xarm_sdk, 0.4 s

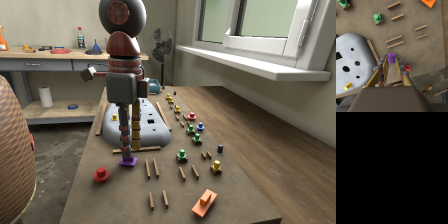R 391 -233 76, 0 1 -100, -66 -75 -1, 23. Base. Camera 236 -586 326, 56 73 -39, 81 -59 5
arm.set_servo_cartesian([391.1, -233.4, 76.2, -179.5, 0.1, -41.1])
arm.set_gripper_position(148)
base.move(0.0, 0.0, 0.0)

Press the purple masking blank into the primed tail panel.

arm.set_servo_cartesian([390.6, -232.9, 74.6, -179.8, -0.1, -41.0])
